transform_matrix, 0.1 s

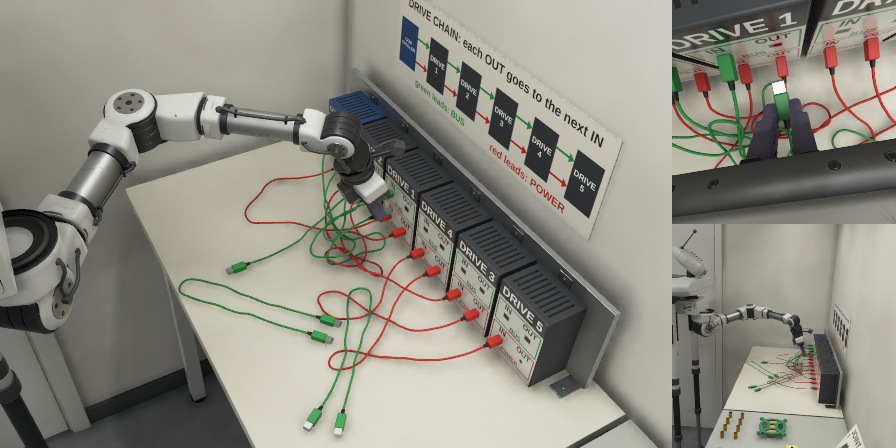R 868 89 125, 37 2 -93, 9 -100 2, 14. Base. Camera 337 -820 1053, 32 66 -68, 90 -43 1
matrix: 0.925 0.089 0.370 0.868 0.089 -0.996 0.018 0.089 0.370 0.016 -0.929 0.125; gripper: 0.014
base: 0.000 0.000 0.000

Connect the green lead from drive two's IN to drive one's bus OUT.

matrix: 0.926 0.057 0.373 0.890 0.056 -0.998 0.013 0.088 0.373 0.008 -0.928 0.116; gripper: 0.000
